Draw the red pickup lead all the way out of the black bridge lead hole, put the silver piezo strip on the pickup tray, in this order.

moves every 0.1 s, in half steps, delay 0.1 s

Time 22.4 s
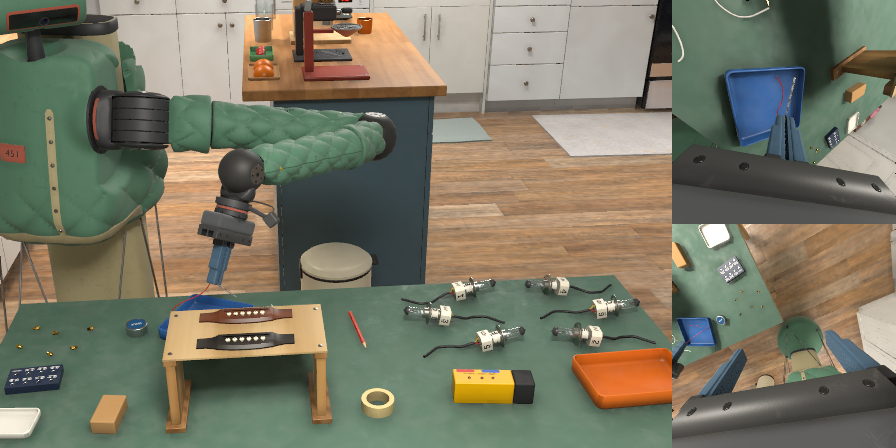C525 R334614583500600500401500510110e211577602 L443687582476586455452450428001e523655713

L492554519
L493546515
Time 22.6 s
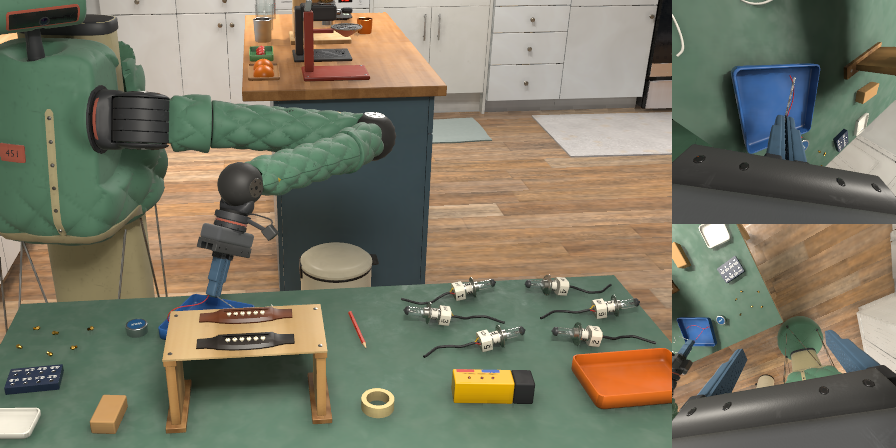C525 R334614583500600500401500510110e211577602 L442694584476586455452449428001e522655715

L494534511
L496522507
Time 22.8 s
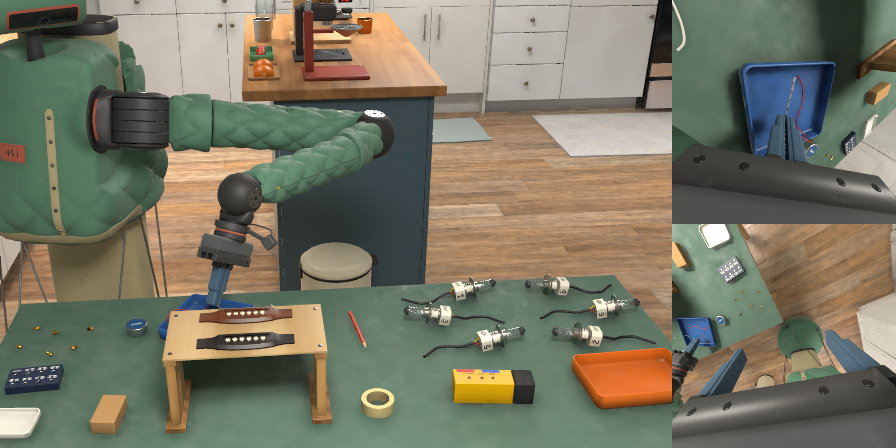C525 R334614583500600500401500510110e211577602 L441699586476586455452449428001e522655717

L497512503e501502493
hold
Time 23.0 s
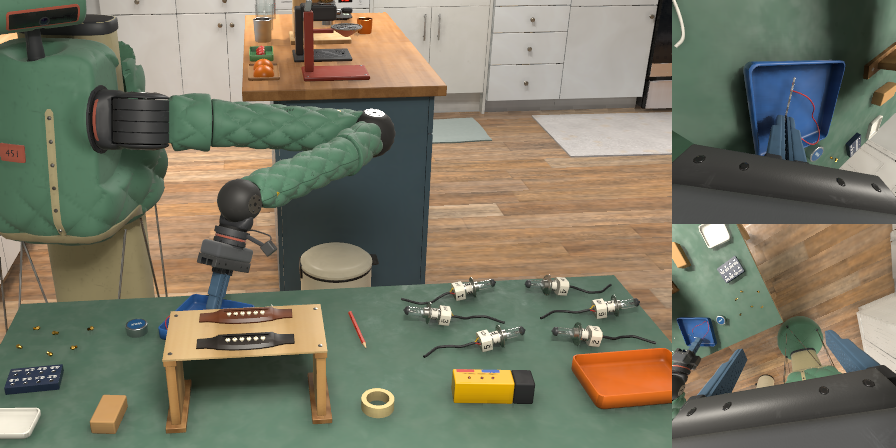C525 R334614583500600500401500510110e211577602 L441702586476586455452449428001e522654717

hold
hold
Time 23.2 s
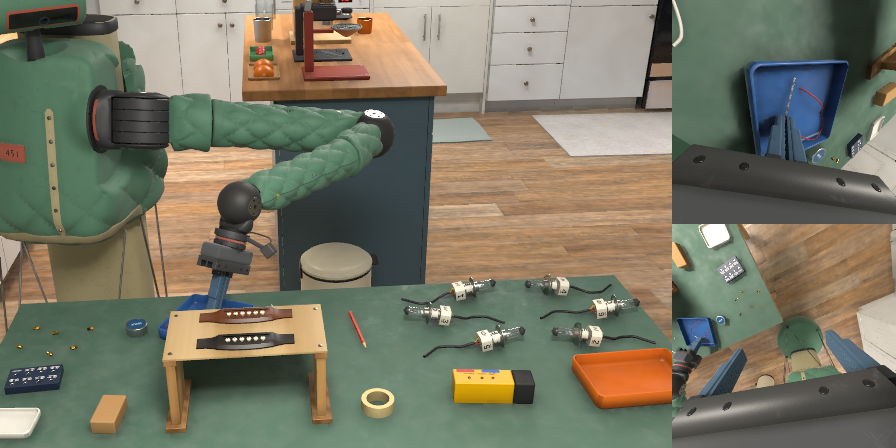C525 R334614583500600500401500510110e211577602 L441703586476586455452449428001e522655717

L499496502500500500516
hold
hold
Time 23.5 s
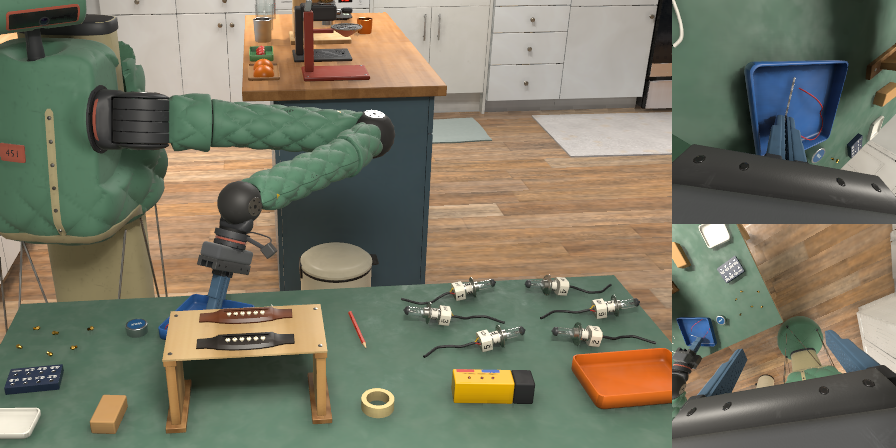C525 R334614583500600500401500510110e211577602 L441703586476586455452450428001e522655717

hold
hold
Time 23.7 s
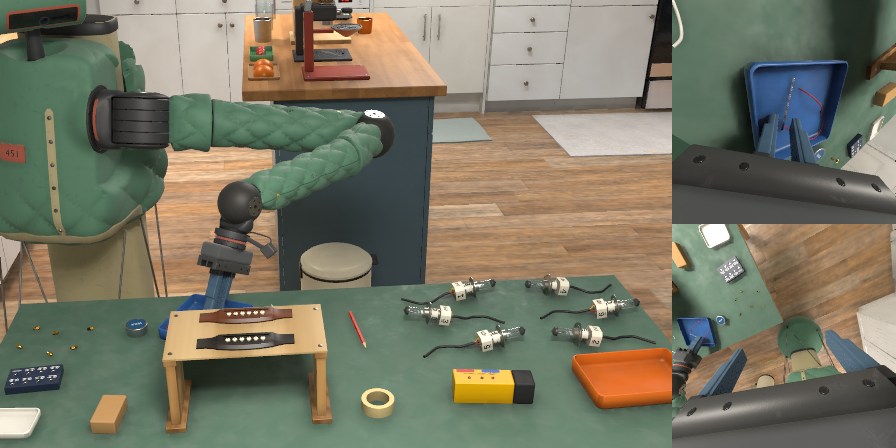C525 R334614583500600500401500510110e211577602 L441703586476586455452450428017e522655717

hold
L499496504
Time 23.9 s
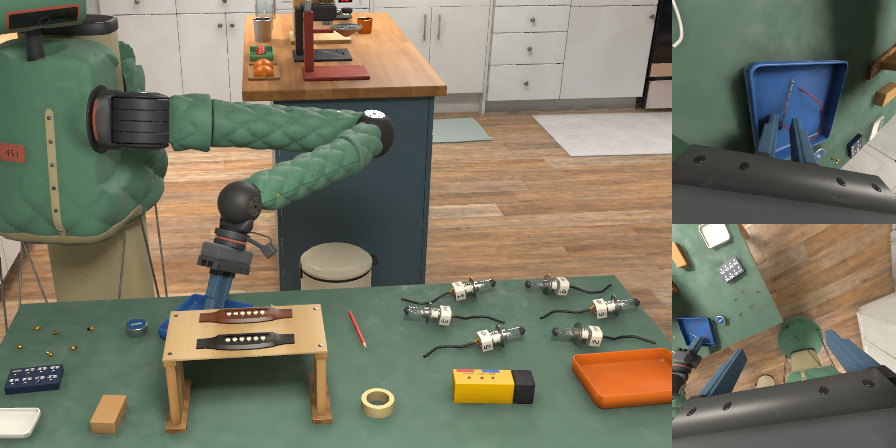C525 R334614583500600500401500510110e211577602 L441703586476586455452450428017e522655717

L501486508
L504474514
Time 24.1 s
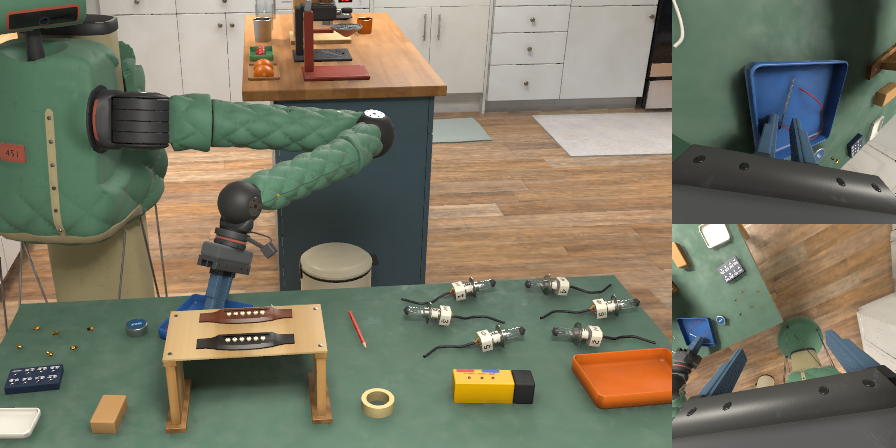C525 R334614583500600500401500510110e211577602 L441703587476586455452450428017e522655717

L509456520
L513442526500500500511e494514526
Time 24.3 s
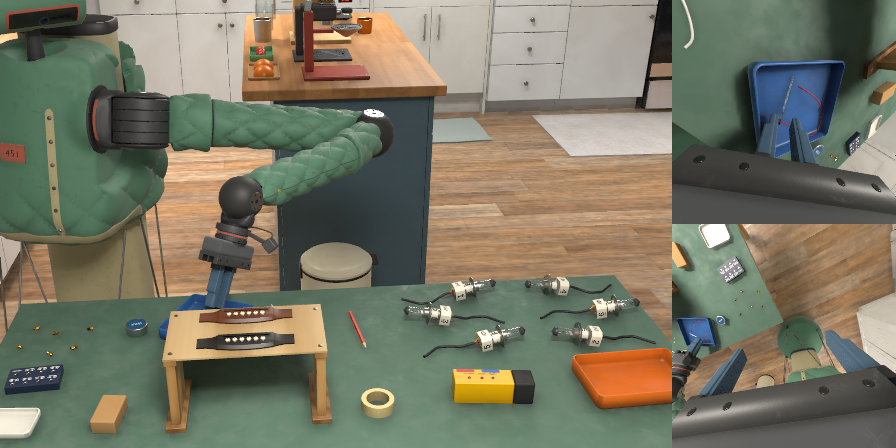C525 R334614583500600500401500510110e211577602 L442700588476586455452449428017e522655719

L511426527e494516521
L511412524500500500521e495510509
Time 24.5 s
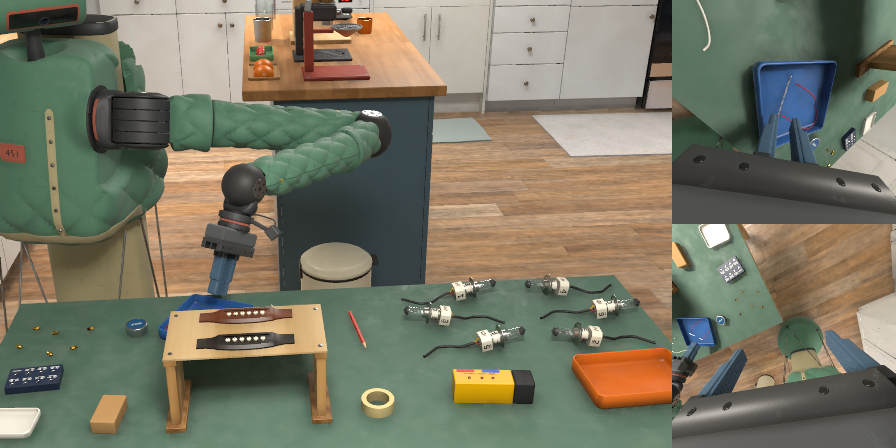C525 R334614583500600500401500510110e211577602 L443694591476586455452449428025e521657723

L509402523e497506497
L508404522501500498506e502506494
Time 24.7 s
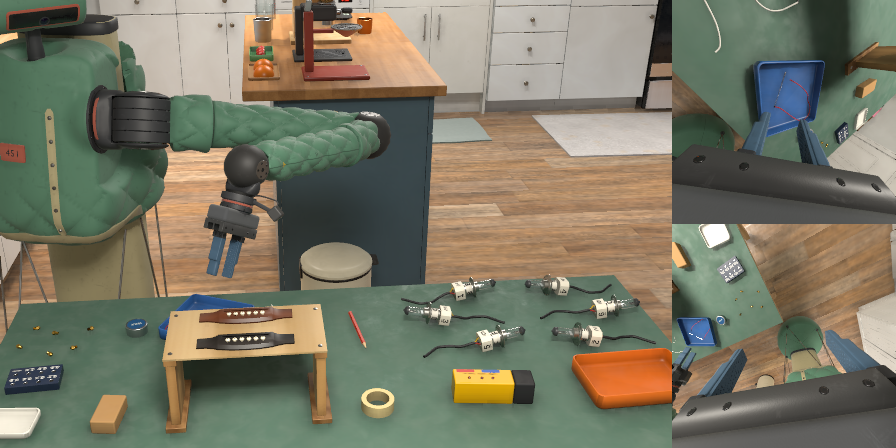C525 R334614583500600500401500510110e211577602 L445684593476586455452450428038e520658725

L508418519e501504486
L505442512
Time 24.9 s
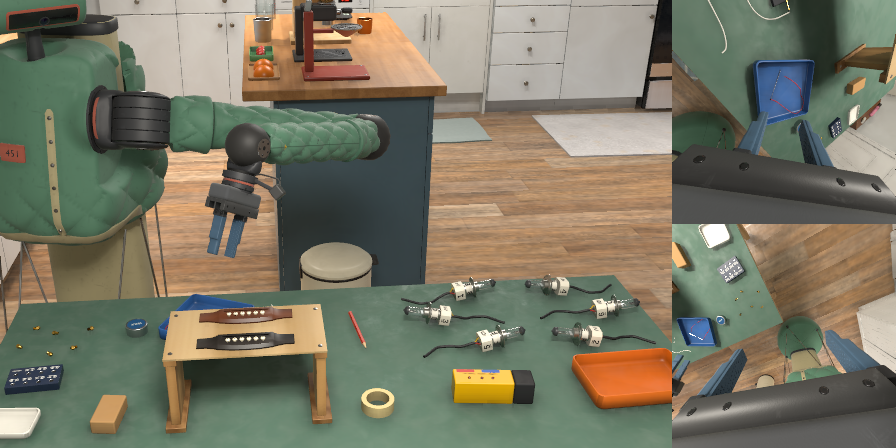C525 R334614583500600500401500510110e211577602 L446674595477586456452450428044e520660725

L502466507
hold
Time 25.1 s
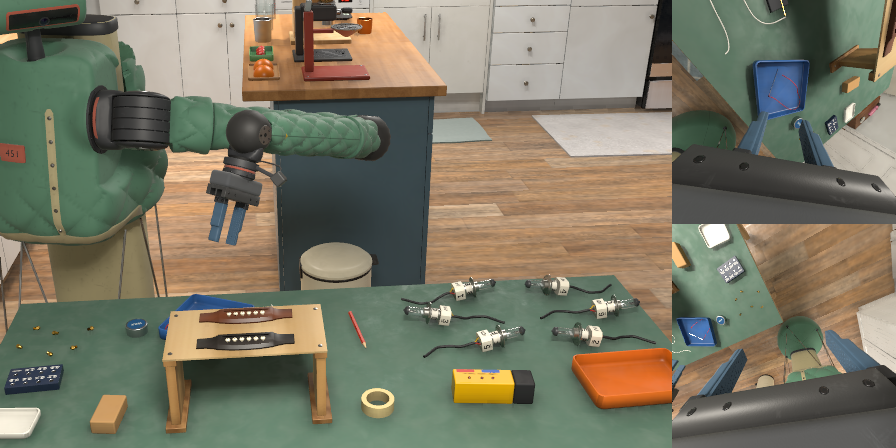C525 R334614583500600500401500510110e211577602 L446669596477587456452450428044e520660724

L497496503
hold
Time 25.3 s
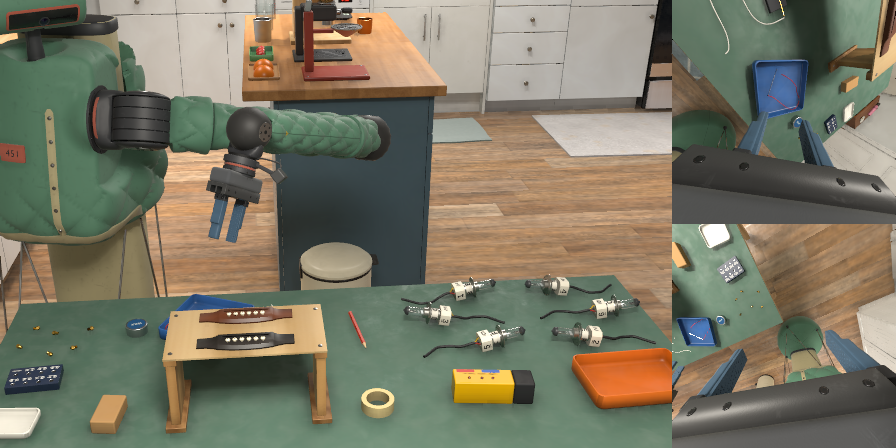C525 R334614583500600500401500510110e211577602 L446669596477587456452450428044e520660724

hold
hold
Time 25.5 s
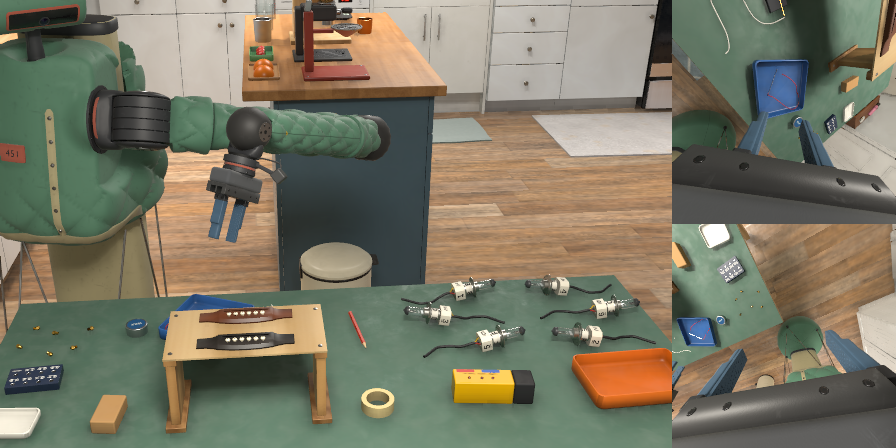C525 R334614583500600500401500510110e211577602 L446669597477587456452450428044e520660724

hold
hold
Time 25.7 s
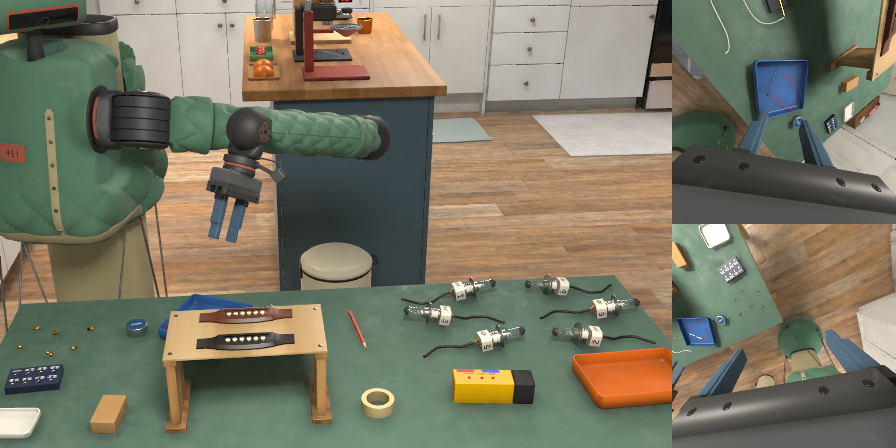C525 R334614583500600500401500510110e211577602 L446669597477587456452450428044e520660724

hold
hold
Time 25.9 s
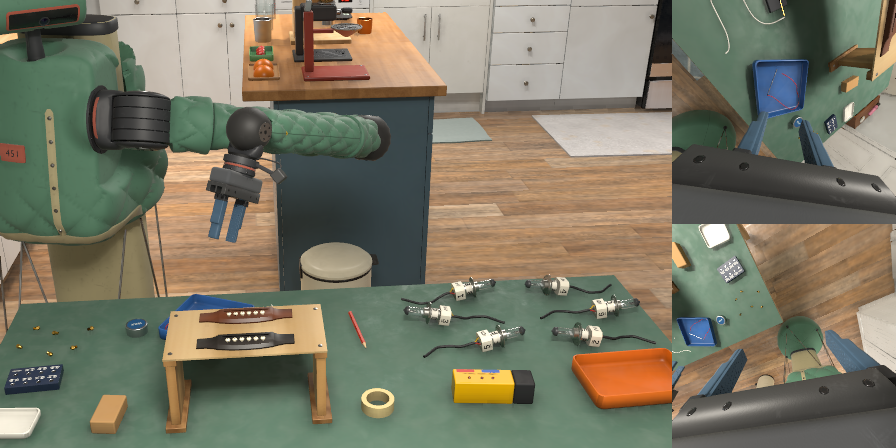C525 R334614583500600500401500510110e211577602 L446669597477587456452450428044e520660724

hold
hold
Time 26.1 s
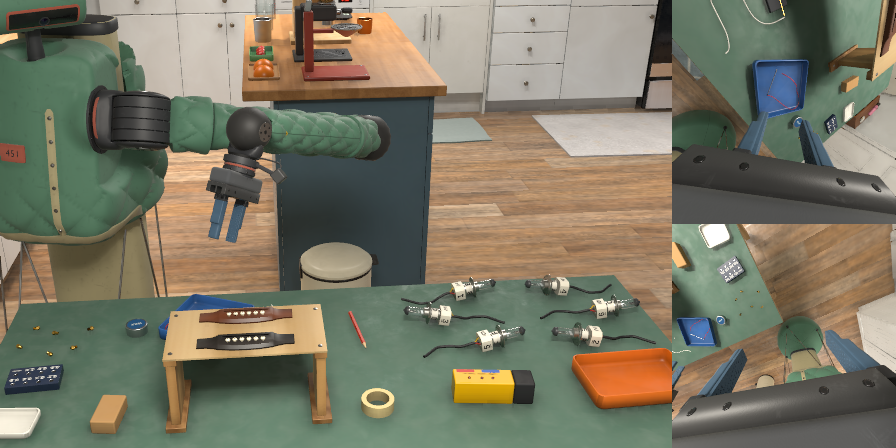C525 R334614583500600500401500510110e211577602 L446669597477587456452450428044e520660724

hold
hold
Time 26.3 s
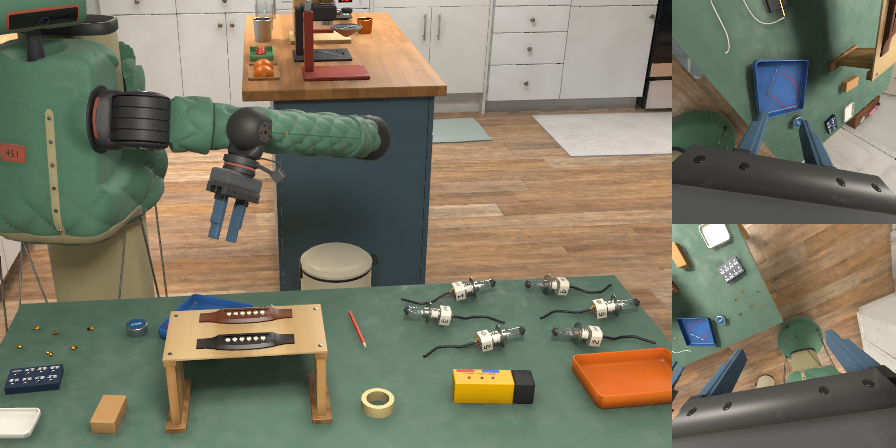C525 R334614583500600500401500510110e211577602 L446669597477587456452450428044e520660724

L499496502
hold
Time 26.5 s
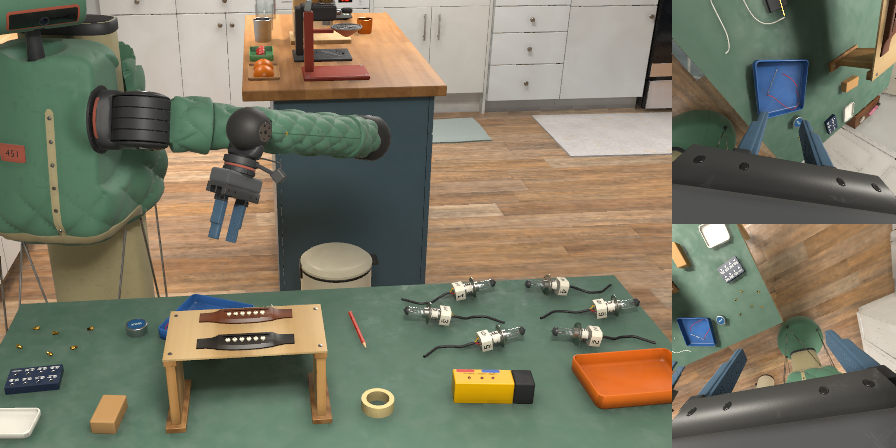C525 R334614583500600500401500510110e211577602 L446669597477587456452450428044e520660724

hold
hold
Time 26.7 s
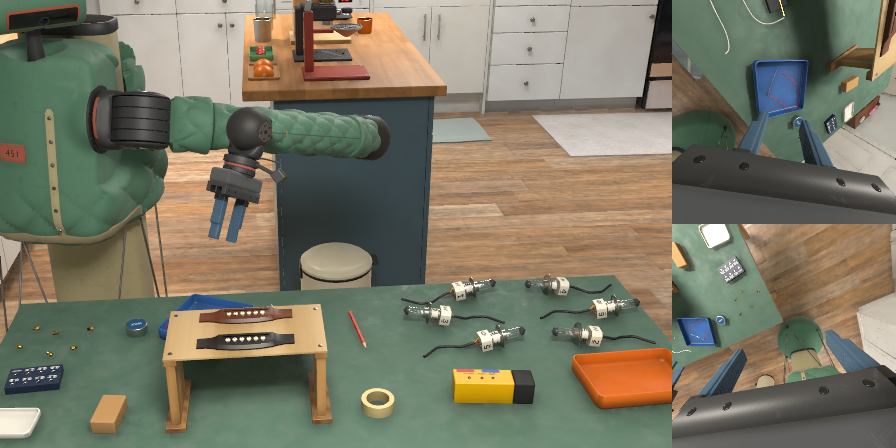C525 R334614583500600500401500510110e211577602 L446669596477587456452450428044e520660724

hold
hold
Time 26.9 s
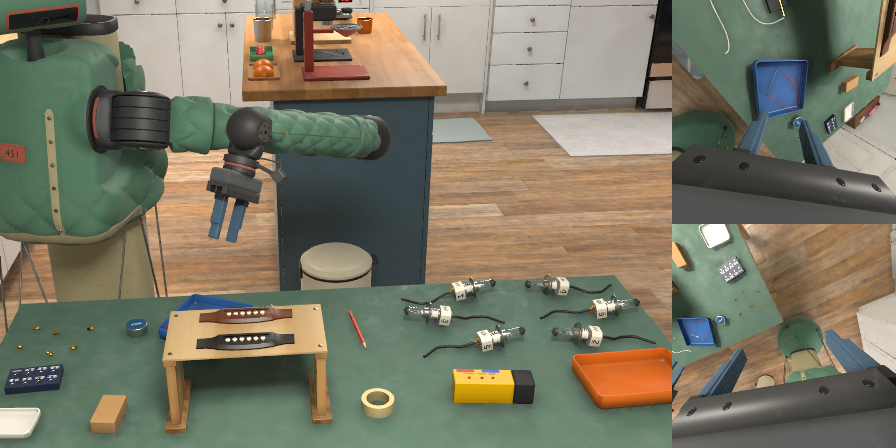C525 R334614583500600500401500510110e211577602 L446669596477587456452450428044e520660724

hold
hold
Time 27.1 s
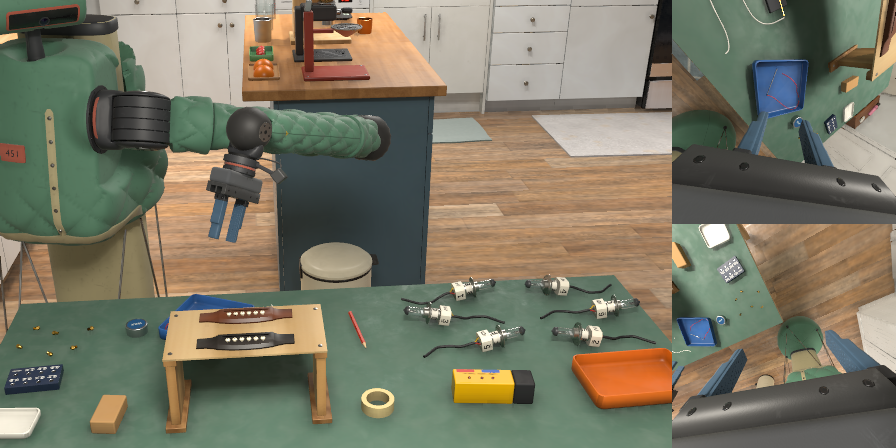C525 R334614583500600500401500510110e211577602 L446669596477587456452450428044e520660724

done
